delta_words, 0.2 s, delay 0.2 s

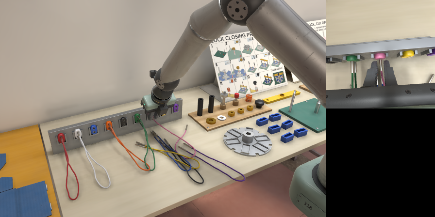R -40 539 897, -23 87 44, 89 0 46, 13. Camera 606, 0 49 87, 100 0 0

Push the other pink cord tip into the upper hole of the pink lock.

R right 10 up 26 near 3 cw 5
